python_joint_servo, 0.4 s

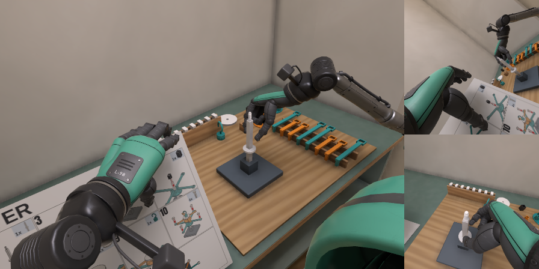R joints 36 31 -29 123 38 -82 61, 490 -50 156, 0 50 -86, 100 -4 -2, 16, tips 15 25 124, 15 68 126, 7 43 73, -10 41 65, -22 40 58. L joints -5 40 37 134 101 -67 -46, 405 250 266, 54 -39 -74, -34 70 -62, 96, tips 15 12 123, 21 -106 124, 4 -106 125, -13 -107 122, -28 -104 102. Torso joints 254. Base. Camera 75 360 565, 70 -43 -57, -57 -82 -9
right.servo_j([0.636, 0.544, -0.515, 2.149, 0.658, -1.434, 1.062])
right.gripper.move(0.016)
right.move_thumb(0.015, 0.025, 0.124)
right.move_index(0.015, 0.068, 0.126)
right.move_middle(0.007, 0.043, 0.073)
right.move_ring(-0.010, 0.041, 0.065)
right.move_little(-0.022, 0.040, 0.058)
left.servo_j([-0.089, 0.692, 0.649, 2.337, 1.771, -1.165, -0.804])
left.gripper.move(0.096)
left.move_thumb(0.015, 0.012, 0.123)
left.move_index(0.021, -0.106, 0.124)
left.move_middle(0.004, -0.106, 0.125)
left.move_ring(-0.013, -0.107, 0.122)
left.move_little(-0.028, -0.104, 0.102)
torso.move(0.254)
base.move(0.000, 0.000, 0.000)

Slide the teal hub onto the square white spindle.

right.servo_j([0.654, 0.553, -0.490, 2.157, 0.691, -1.460, 1.056])
right.gripper.move(0.015)
right.move_middle(0.006, 0.043, 0.074)
right.move_ring(-0.010, 0.040, 0.065)
right.move_little(-0.022, 0.040, 0.059)
